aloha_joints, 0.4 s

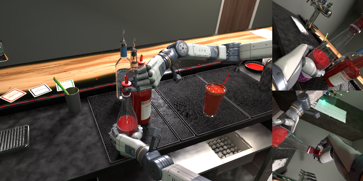R joints 62 19 -59 79 -85 32 67, 582 108 312, 83 47 -30, -48 87 4, 6, tips 15 32 124, 16 60 125, 7 45 62, -10 43 56, -22 41 51. L joints 35 38 -60 69 -140 -11 -85, 588 105 126, 37 -90 -23, -92 -38 0, 68, tips 15 -7 124, 21 -91 126, 4 -90 126, -12 -92 122, -28 -90 109. Torso joints 867. Camera 332 622 682, 33 -76 -56, -92 -39 0
[0.619, 0.660, -1.046, 1.212, -2.447, -0.187, -1.486, 0.71, 0.015, -0.007, 0.124, 0.021, -0.091, 0.126, 0.004, -0.090, 0.126, -0.012, -0.092, 0.122, -0.028, -0.090, 0.109, 1.089, 0.326, -1.021, 1.380, -1.485, 0.564, 1.174, 0.06, 0.015, 0.032, 0.124, 0.016, 0.060, 0.125, 0.007, 0.045, 0.062, -0.010, 0.043, 0.056, -0.022, 0.041, 0.051, 0.867]

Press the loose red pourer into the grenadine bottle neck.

[0.622, 0.660, -1.050, 1.210, -2.445, -0.186, -1.481, 0.56, 0.013, -0.024, 0.123, 0.020, -0.089, 0.126, 0.005, -0.080, 0.125, -0.012, -0.087, 0.122, -0.028, -0.089, 0.109, 1.085, 0.329, -1.021, 1.384, -1.481, 0.567, 1.173, 0.00, 0.019, 0.048, 0.119, 0.019, 0.045, 0.119, 0.007, 0.045, 0.062, -0.010, 0.044, 0.056, -0.021, 0.041, 0.052, 0.867]
